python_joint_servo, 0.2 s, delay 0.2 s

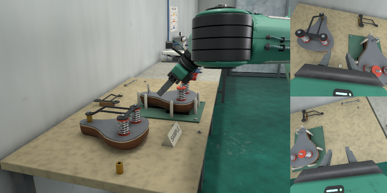R joints 97 63 -93 138 -122 80 77, 513 -244 191, 61 1 -79, 2 -100 0, 46. L joints 100 52 -104 132 -132 76 88, 558 199 155, 66 0 -75, 1 -100 1, 50. Torso joints 592. Base. Camera 283 1029 414, 37 -88 -31, -93 -38 -3
right.servo_j([1.692, 1.104, -1.618, 2.413, -2.134, 1.400, 1.345])
right.gripper.move(0.046)
left.servo_j([1.739, 0.911, -1.823, 2.301, -2.307, 1.324, 1.544])
left.gripper.move(0.050)
torso.move(0.592)
base.move(0.000, 0.000, 0.000)

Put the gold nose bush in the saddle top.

right.servo_j([1.688, 1.104, -1.620, 2.413, -2.140, 1.399, 1.347])
left.servo_j([1.721, 1.118, -1.860, 2.269, -2.344, 1.269, 1.476])
torso.move(0.594)
